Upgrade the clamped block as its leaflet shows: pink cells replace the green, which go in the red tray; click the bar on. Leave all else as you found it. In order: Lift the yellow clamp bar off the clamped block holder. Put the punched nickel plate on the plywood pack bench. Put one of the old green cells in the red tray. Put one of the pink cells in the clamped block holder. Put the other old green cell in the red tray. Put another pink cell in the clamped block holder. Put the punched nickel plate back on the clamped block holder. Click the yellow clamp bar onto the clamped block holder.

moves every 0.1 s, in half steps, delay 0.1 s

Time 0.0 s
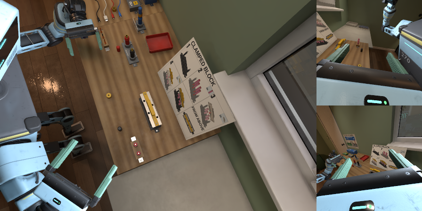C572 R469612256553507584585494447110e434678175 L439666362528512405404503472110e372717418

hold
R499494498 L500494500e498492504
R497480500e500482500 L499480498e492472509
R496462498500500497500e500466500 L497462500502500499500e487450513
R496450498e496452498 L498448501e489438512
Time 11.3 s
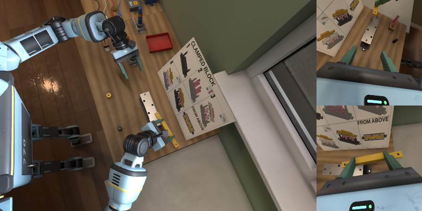C572 R532694280564567538551500414079e467665191 L491685344537569437414500449070e402680398

R552502416500484500500 L555512409502514499500
R552500416500486500500 L555512409500514500500
R552500416502486499500e485486456 L555512409500516500500
R549502418502486499500 L553512413500516500500
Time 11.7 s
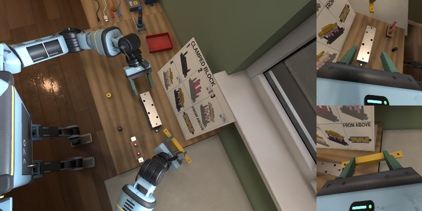C572 R543694261559566546560501420079e463664178 L503688324529569434408500460070e418681385

R546500424499486498500 L546512421500514500500
R534502444499490498500 L529522447
R522500464500494500500 L512526477500502497500
R510500484 L502520496
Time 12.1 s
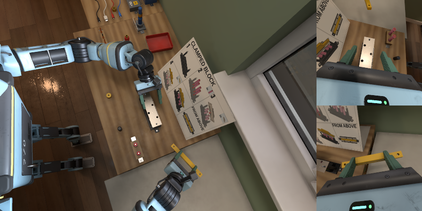C572 R552694247556566551567501426079e460662172 L512692310523569432405499468070e430678371

hold
R500500500
hold
hold
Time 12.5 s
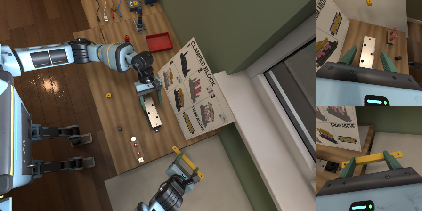C572 R552694245555566551568501426079e460662172 L512693310524569432405500468070e429680371

hold
L497520500500498500497
L496540498500496500495
R500500500 L496548498498496501500
L497544500500496500500
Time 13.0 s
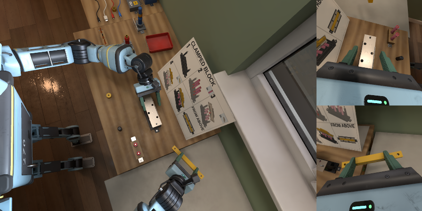C572 R552694245555566551568501426079e460662172 L511698310524569432406500466065e428682371

L498540501
L500532500
L500518500
L499506498
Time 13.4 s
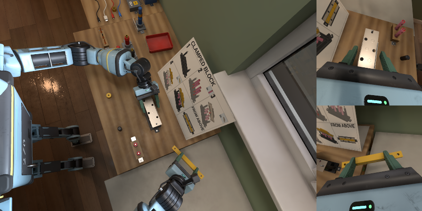C572 R552694245555566551568501426079e460662172 L511706310526569432407500465065e426686371

hold
L500500500500500500460
L500500500500500500460
L500500500500500500460
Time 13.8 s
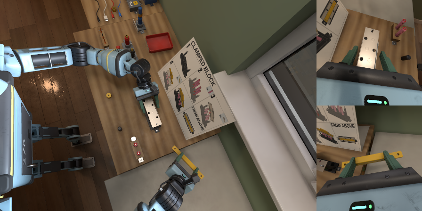C572 R552694245555566551568501426079e460662172 L511707310526569432406500465058e426686371

L500500500500500500490
L500500500500500500490
L500500500500500500490
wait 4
L500486500
L500470500
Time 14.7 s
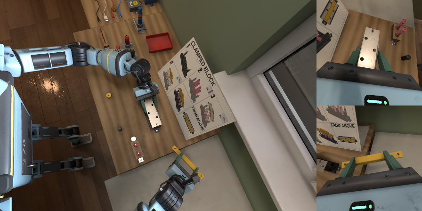C572 R552694245555566551568501426079e460662172 L511707310526569432406500465049e426686371

L494460499
L483462498
L455470498498492501500
L424482495498484501500e448530547
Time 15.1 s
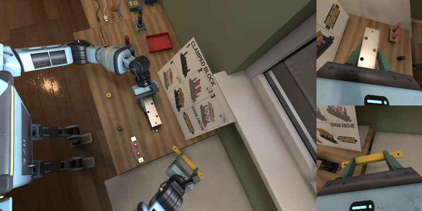C572 R552694245555566551568501426079e460662172 L510700309526569433407500464049e426684373

L404494493497480500500
L401506493497480500500
L420538493500484500500
L444572494500492500500
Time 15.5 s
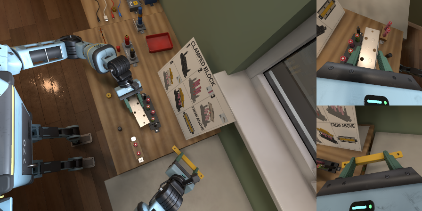C572 R552694245555566551568501426079e460662172 L491698308535569436413500451049e413690384

L472590497498496501500
L492588499
L500570500
L499550498
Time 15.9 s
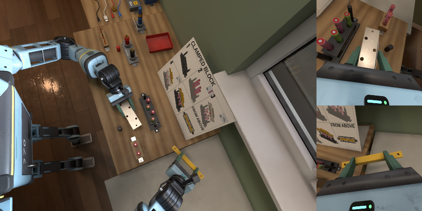C572 R552694245555566551568501426079e460662172 L484716308538568438415499447049e402698386

L500534500
L498524501
L498514501
hold
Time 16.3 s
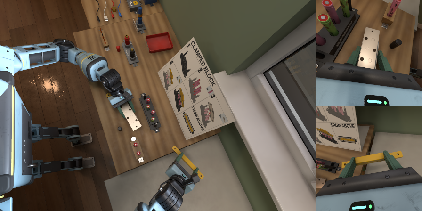C572 R552694245555566551568501426079e460662172 L483724308538569438415499447049e400701385

hold
hold
L500498500500500500517
hold
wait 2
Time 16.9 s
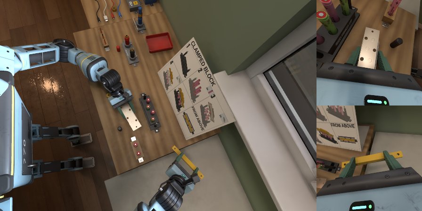C572 R552694245555566551568501426079e460662172 L483725308538569438415499447050e400701385

hold
hold
L500492500
L502476499
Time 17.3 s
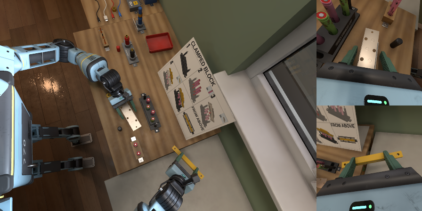C572 R552694245555566551568501426079e460662172 L483725308538569438415499447066e400701385

L506454501
L513436503
L529430507503502500487
L550438511504506502500
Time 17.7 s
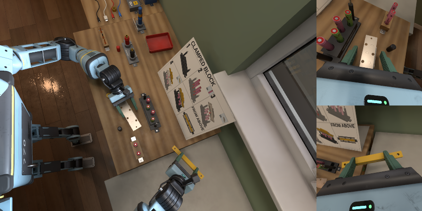C572 R552694245555566551568501426079e460662172 L485713308538569438415500447066e403698385

L570446515504508502476
L578454519504510502500
L576460518504508502491
L570466515504506502500
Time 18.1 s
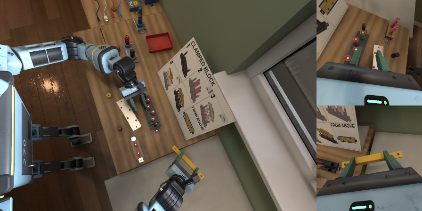C572 R552694245555566551568501426079e460662172 L500702311533571438412500453034e416690381

L549484509503504500500
L521510501
L505520496
hold
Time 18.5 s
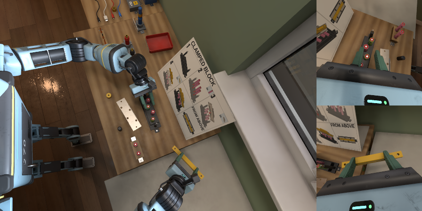C572 R552694245555566551568501426079e460662172 L509701313531572438410500456032e424684376

hold
hold
L500516503500500500497
L498532504
L498538504
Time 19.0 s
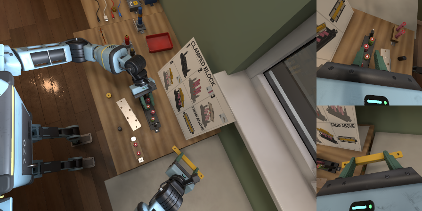C572 R552694245555566551568501426079e460662172 L509702313531572438411500455029e423685375

L500534503
L498532501
L500528500
L500516500
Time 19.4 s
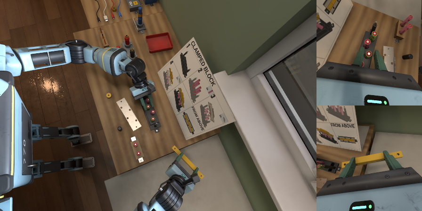C572 R552694245555566551568501426079e460662172 L508710313531572438411500455029e422689375

hold
hold
L500500500500500500471
hold
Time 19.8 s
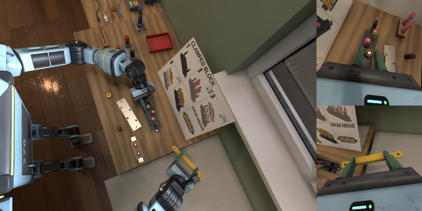C572 R552694245555566551568501426079e460662172 L508712313531572438411500455029e421689375

hold
hold
hold
hold
L500480500
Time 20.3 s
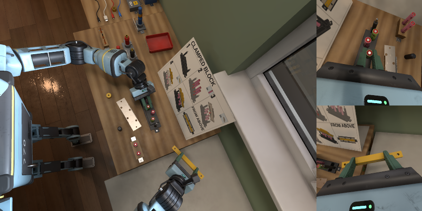C572 R552694245555566551568501426079e460662172 L508712313531572438411500455017e421689375

L500458500
L501436502
L503424503
L505416519501498502500
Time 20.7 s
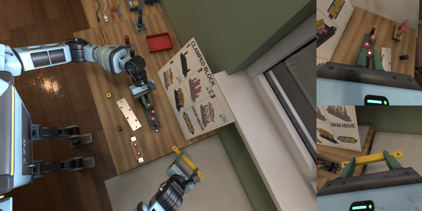C572 R552694245555566551568501426079e460662172 L508702313531572438411500455017e423686376

L508418535501494502500
L514438555500482500500
L519464570500470500500
L521484586500464500500
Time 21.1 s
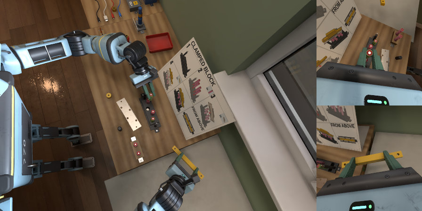C572 R552694245555566551568501426079e460662172 L511687323537572442415500447017e425678379

L523494595500464500500
L524500602500464497500
L524502602502464499500
L524500602500462500500
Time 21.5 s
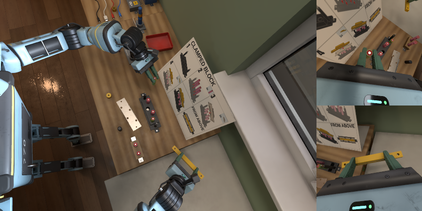C572 R552694245555566551568501426079e460662172 L516686343551572454433500426017e419676387

L524498602500462500500e483496517
L522500603502464499500
L522502603502464499500
L521498604500462500500
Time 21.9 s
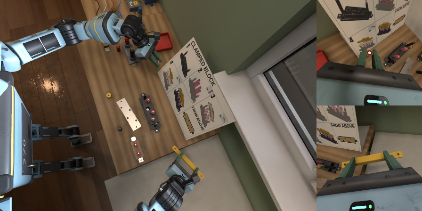C572 R552694245555566551568501426079e460662172 L521686366562572469455500410017e415675391

L520498603500464500500
L520500603502464499500
L521500604502462499500
L520500603502462499500
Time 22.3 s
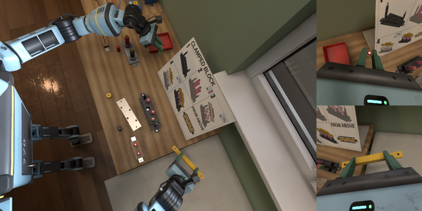C572 R552694245555566551568501426079e460662172 L525686388568572487482500402017e414672393

L519504598502464499500
L517514587503466500500
L513532572501468502500
L509556552500480500500
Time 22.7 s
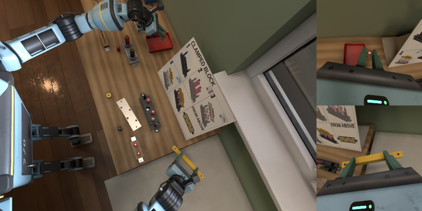C572 R552694245555566551568501426079e460662172 L529688409569572506508500400017e417668392

L507574533
L503568516
L501544504
L500522500
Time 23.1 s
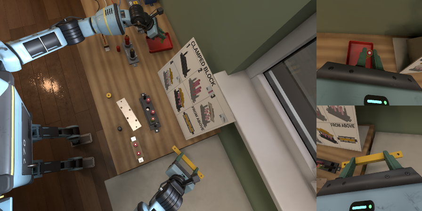C572 R552694245555566551568501426079e460662172 L530702415568572510514500401017e419671389

hold
hold
hold
L499516498
L499530498
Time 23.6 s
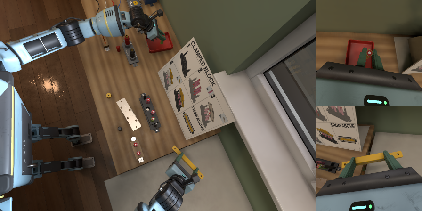C572 R552694245555566551568501426079e460662172 L530704415569572510514500401017e419672389

L500536500
L500530500
L500526500
L500520500500500500515
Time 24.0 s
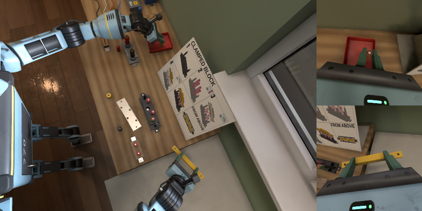C572 R552694245555566551568501426079e460662172 L530710415569572510514500401017e418675388

L500510500
hold
hold
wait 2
L500480500
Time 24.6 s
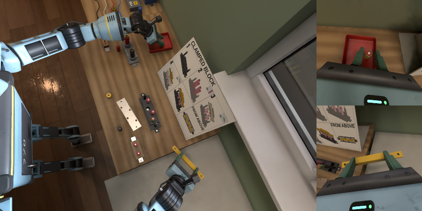C572 R552694245555566551568501426079e460662172 L530713415569572510514500401032e419676387

L498460494
L492450465500504500500
L485458435500510500500
L479474411500514500500
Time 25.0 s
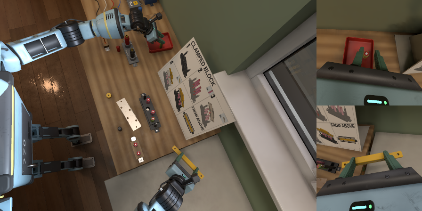C572 R552694245555566551568501426079e460662172 L529706412569572509513500401032e417674390

L476490398500516500500
L475498391500518500500
L474498389498520501500e484524500
L474498389498518501500
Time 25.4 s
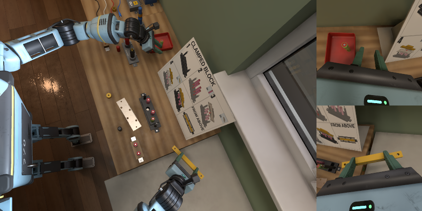C572 R552694245555566551568501426079e460662172 L524702391570572502502501400032e411678393

L474498389498518501500
L474500392500518500500
L474498392500518500503
L474498392498518501500
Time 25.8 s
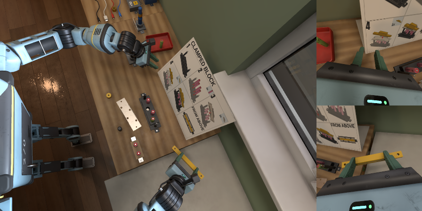C572 R552694245555566551568501426079e460662172 L519701368569572493488501401032e409683392

L474498392498518501500
L475498391500518500500
L474496392500518500500
L474496392498518501500
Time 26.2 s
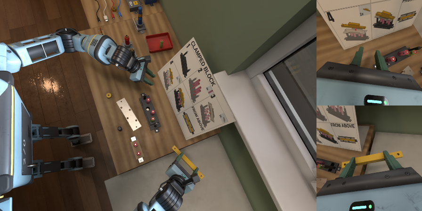C572 R552694245555566551568501426079e460662172 L513701344567572484476501403035e411686388

L474498392498518501500
L474496392500518500500
L472498393500518500500
L473496395500518500500
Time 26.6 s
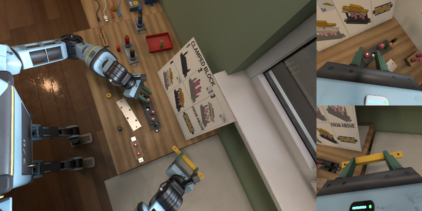C572 R552694245555566551568501426079e460662172 L507700321564572475463501407035e417689381

L472498393500518500500
L472498393500516500500
L472498393498516501500
L472496393498518501500
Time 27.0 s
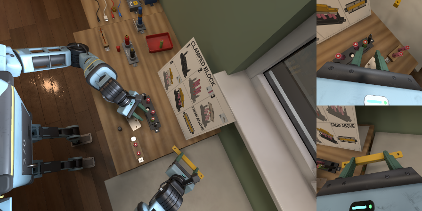C572 R552694245555566551568501426079e460662172 L501700298561572467451501413035e423691371

L473496395499518498500
L474496399499518498500
L476500408500516500500
L486514439
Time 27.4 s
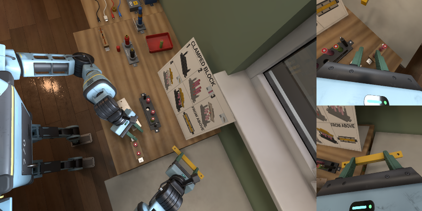C572 R552694245555566551568501426079e460662172 L496699275556572458440500420035e429692358

L494526474
L499520496
L501506502
hold
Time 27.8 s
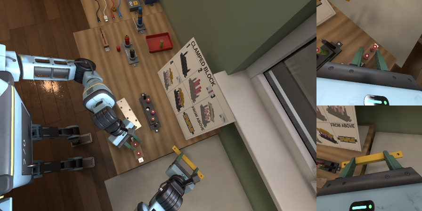C572 R552694245555566551568501426079e460662172 L494703266554572457437500422035e430693353

hold
L500514500500502500497
L500528503
L498534504
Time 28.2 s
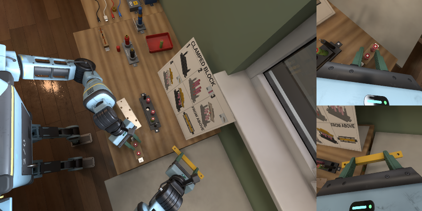C572 R552694245555566551568501426079e460662172 L494705266554572456436500423032e430694353

L498530501
L499528498
L499524498
L500516500500502500500
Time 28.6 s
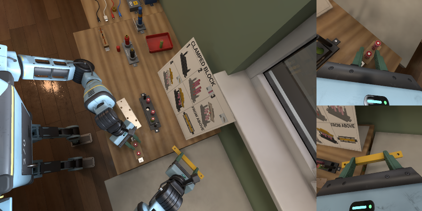C572 R552694245555566551568501426079e460662172 L494712267554572456436500423032e427697354

hold
hold
L500498500500500500468
hold
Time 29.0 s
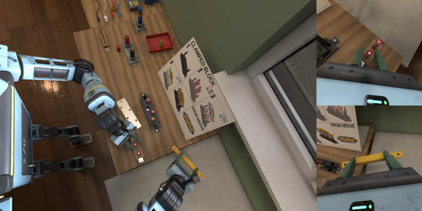C572 R552694245555566551568501426079e460662172 L494713267553572456436500423032e426697354

hold
hold
hold
hold
L500484500
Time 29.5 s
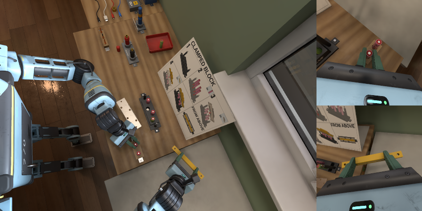C572 R552694245555566551568501426079e460662172 L494713267553572456436500423017e427697354

L500466503
L498450510
L495448525498504501500
L493462555498514501500
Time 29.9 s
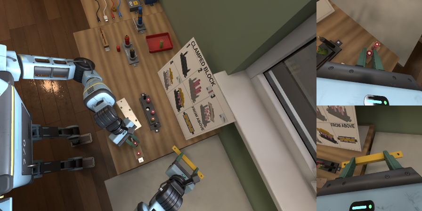C572 R552694245555566551568501426079e460662172 L493705268553572455435500424017e428695354

L491484580500520500500
L499494591500522500500
L509496590500524500500
L524496589500524500500
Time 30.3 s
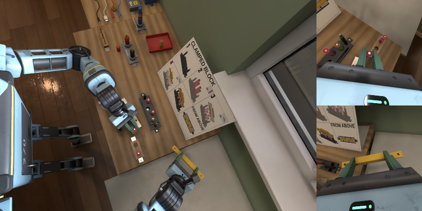C572 R552694245555566551568501426079e460662172 L493701285546572448425500434017e424691368

L534498586500522500500
L544498583498520501500
L551498578500520500500
L553502568500518500500
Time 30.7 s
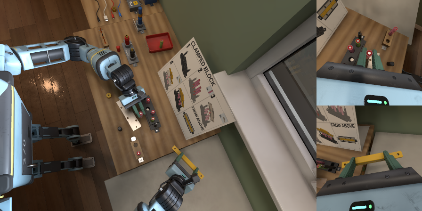C572 R552694245555566551568501426079e460662172 L501700304536572441415499447017e421686378

L547510554500514500500
L528522531502508499500
L509526511
L500520500
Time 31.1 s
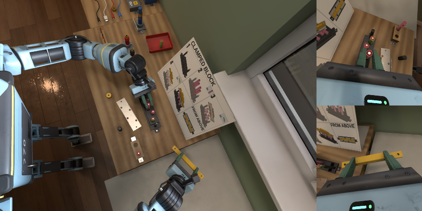C572 R552694245555566551568501426079e460662172 L509703313531572438411500455017e423683378

hold
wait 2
L499502498
L499506498
L500510500
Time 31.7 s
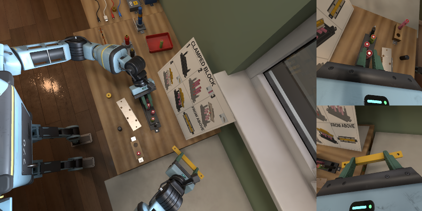C572 R552694245555566551568501426079e460662172 L508705313531572438411500455017e423684377

L500512500
L500512500
L500512500
L499512498
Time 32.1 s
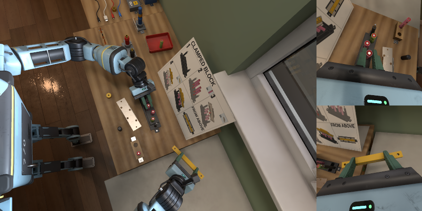C572 R552694245555566551568501426079e460662172 L508707313532572438411500455017e422685377

L499512498
L499510498
L499510498
L499512498
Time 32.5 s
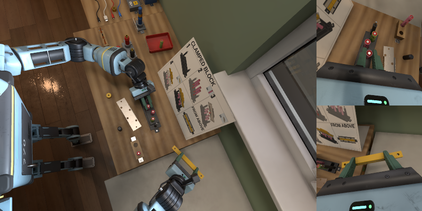C572 R552694245555566551568501426079e460662172 L509710313532572438411501455017e422686377

L499512498
hold
hold
L499504498498500501512
